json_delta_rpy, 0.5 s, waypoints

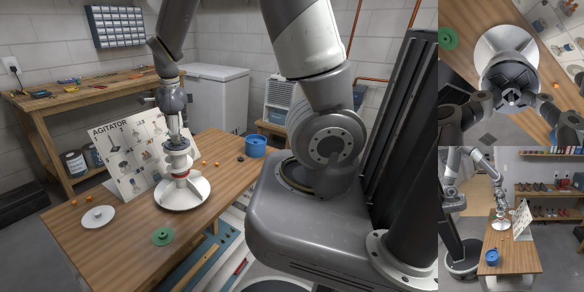R 485 -167 259, 3 -5 -100, 45 -89 6, 23, tips 0 -24 175, 30 95 176, 0 22 178, -30 95 176. Base. Camera 104 422 605, 31 -81 -49, -94 -35 -1

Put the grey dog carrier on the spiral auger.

{"arm": {"position": {"x": 0.0, "y": 0.1, "z": -12.5}, "rotation": {"roll": 0.0, "pitch": -0.1, "yaw": 0.0}, "grip": 0.05, "thumb": {"thumb_x": 0.0, "thumb_y": 16.5, "thumb_z": -6.0}, "index": {"index_x": 0.0, "index_y": 0.0, "index_z": -0.7}, "middle": {"middle_x": 0.0, "middle_y": -29.9, "middle_z": -13.1}, "ring": {"ring_x": 0.0, "ring_y": 0.1, "ring_z": -0.1}}}
